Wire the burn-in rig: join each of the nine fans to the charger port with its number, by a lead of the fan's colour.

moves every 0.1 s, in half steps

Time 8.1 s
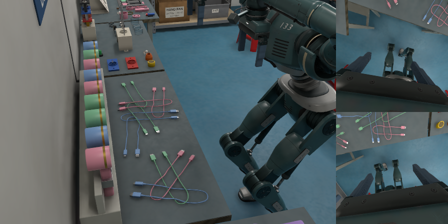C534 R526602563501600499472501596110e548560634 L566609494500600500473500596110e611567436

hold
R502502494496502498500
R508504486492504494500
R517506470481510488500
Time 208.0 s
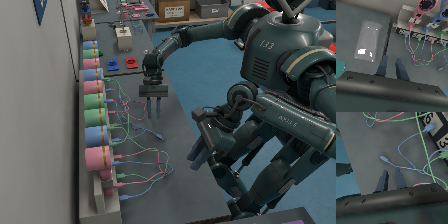C534 R488680507502587450400501498020e516634603 L516639403450586488478501598024e609610378

R509502479500482500500
R511504468500468500500
R513504460500460500500
R518504457500456500500
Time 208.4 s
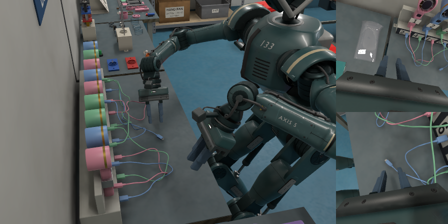C534 R490681501512586451403501478031e513636596 L516639403450586488478501598024e609610378

R518504459500458500500
R513504468500466500500
R509502478500476500500
R505500489500488500500
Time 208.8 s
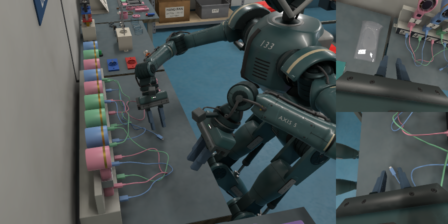C534 R493681494525586456411502454031e510636587 L516639403450586488478501598024e609610378

R501500496
hold
hold
R500514500503502495500
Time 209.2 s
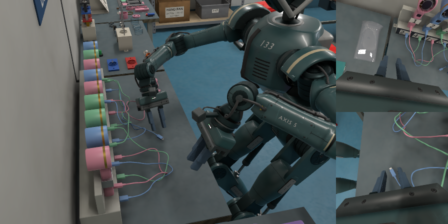C534 R493681493525586456412502453031e510636586 L516639403450586488478501598024e609610378

R500528500507502489500
R500536500507500487500
R500534500505500489500
R502532500
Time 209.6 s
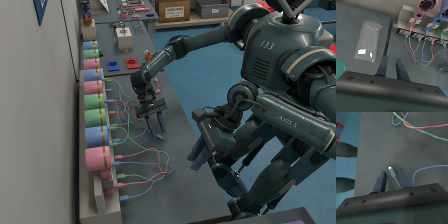C534 R493688493533585460412511453031e510639583 L516639403450586488478501598024e609610378

R502526500502502498500
R502516500
R500506500500500500500
hold
R500502500500500500497
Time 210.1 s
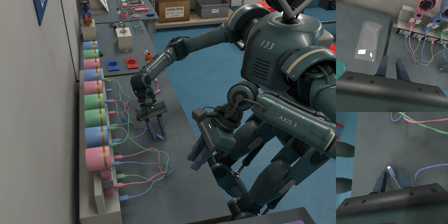C534 R493691493532586460412511454030e510640582 L516639403450586488478501598024e609610378

hold
hold
R502502500500500500497
hold
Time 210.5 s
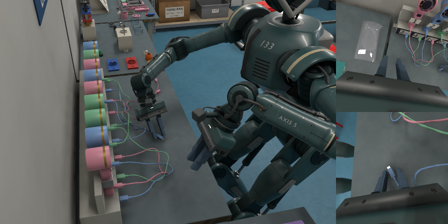C534 R493691493532586460412511454025e510640582 L516639403450586488478501598024e609610378

R502502500500500498497
hold
R502502500500500500497
hold
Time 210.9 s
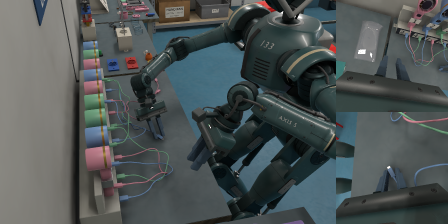C534 R493691493532586459412511454019e510640582 L516639403450586488478501598024e609610378

R502502500500500500497
hold
R500500500502500498497
hold
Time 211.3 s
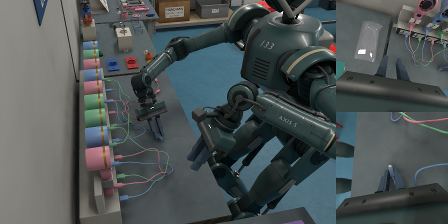C534 R493691493532586460412511454014e510640582 L516639403450586488478501598024e609610378

R500500500500500500497
hold
hold
hold
R500504500497500503500
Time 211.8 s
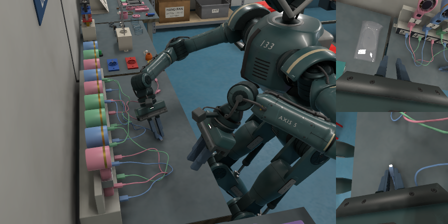C534 R493691493532586460412511454012e510640582 L516639403450586488478501598024e609610378

R500506498496498509500
R500508500493500513500
R500508500493500513500e502498517
Re502498511
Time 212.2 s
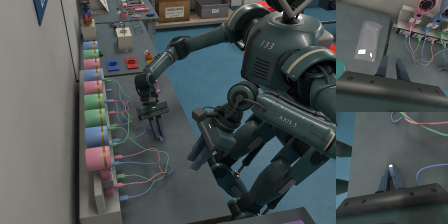C534 R493691493526586456412502453012e511640586 L516639403450586488478501598024e609610378

hold
hold
hold
R500506500502500500494
R500504500502500500494
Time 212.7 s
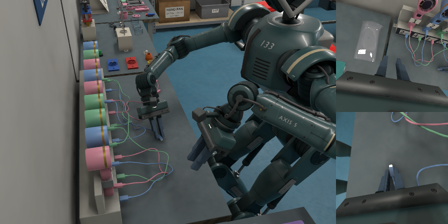C534 R493691493525586456412501453012e511640586 L516639403450586488478501598024e609610378

R500504500500500500494
L500500500
hold
hold
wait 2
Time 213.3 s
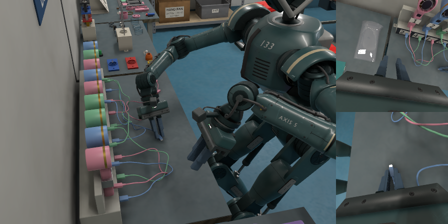C534 R493691493525586456412501453011e511640586 L516639403450586488478501598024e610610378

R498484502500506500500
R498460502500514500500
R495428503500524500500
R494410507500530500500
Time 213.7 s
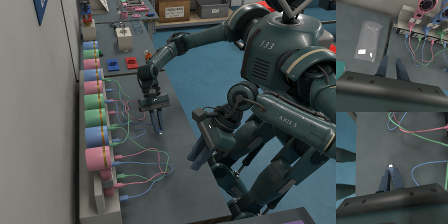C534 R493681494519586453406501465011e511637589 L516639403450586488478501598024e610610378

R487404522500536500500
R477410540500542500500
R462442565500546498500e516464565
R450476585500548498500e528476574
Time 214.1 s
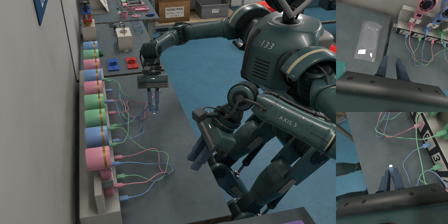C534 R487666504504587450400501495011e512630598 L516639403450586488478501598024e610610378

R443494598500548500500e539486579
R442498600500546500500e543486573
R444502602500546500500e543484565
R442502602500546500500e542484559
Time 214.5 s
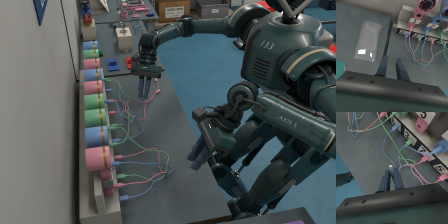C534 R475666525487587452404501529011e520626614 L516639403450586488478501598024e610610378

R442502602500546500500e541484553
R444500602502544500500
R444500602502544500500
R444500602502546500500
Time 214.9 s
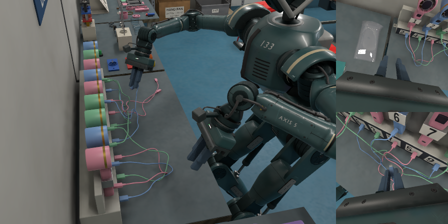C534 R463666546472587459418501558011e528623623 L516639403450586488478501598024e609610378

R443500604500546500500
R446500602500546500500
R445502604500546500500
R445502604502546502500
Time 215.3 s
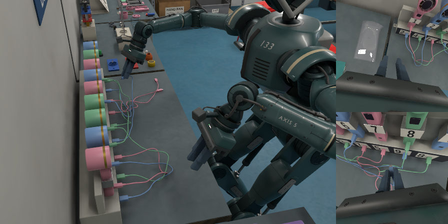C534 R452666567460587471442501581011e533621628 L516639403450586488478501598024e609610378

R445500604502546502500
R448500601502544500500
R453504590500540500500e496492499
R459510571500534500500
